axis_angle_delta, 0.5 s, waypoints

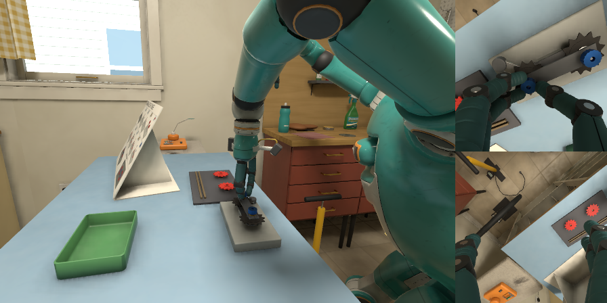R 478 -167 341, 0 0 -100, 0 100 0, 126, tips 0 -75 146, 12 74 147, -12 74 147. L 432 227 74, 1 1 -100, -11 99 0, 10, tips 0 14 143, 12 -13 146, -12 -14 145. Base. Camera 253 725 318, 40 -88 -26, -91 -42 3

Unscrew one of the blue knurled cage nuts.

right position: 0.0 0.0 0.0; rotation: -0.74 0.60 -0.32 0.1
left position: 0.3 -0.1 0.0; rotation: 0.00 0.00 -1.00 51.2; gripper: 1.5; thumb: 0.0 0.2 0.0; index: 0.0 -0.1 0.0; middle: 0.0 -0.1 0.0
base: 0.0 0.0 0.0
